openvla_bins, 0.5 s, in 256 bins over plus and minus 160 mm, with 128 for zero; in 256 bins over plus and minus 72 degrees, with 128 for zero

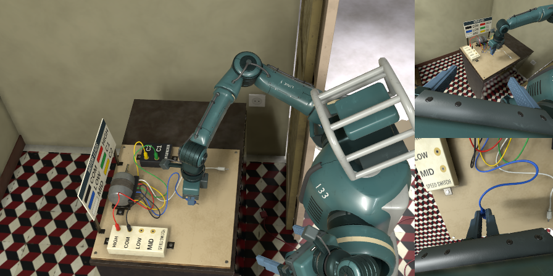R -48 185 1567, -5 68 74, 7 -73 68, 10. L 162 237 1142, -59 -8 81, 74 -46 49, 110. Base. Camera 1398, -5 -65 -75

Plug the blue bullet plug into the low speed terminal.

81 139 111 129 98 147 0 128 128 128 128 128 128 255 128 128 128
